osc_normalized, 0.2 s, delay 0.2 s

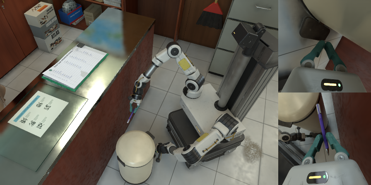R 496 -210 407, 46 49 -74, 73 -68 0, 8. L 412 -28 89, 43 -47 -77, 52 -57 64, 0. Camera 783 608 1652, -24 -59 -77, -93 36 1

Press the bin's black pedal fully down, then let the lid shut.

[0.000, 0.000, 0.000, 0.000, 0.000, 0.000, 1.00, 0.003, 0.002, -0.088, 0.005, -0.012, -0.006, 1.00]
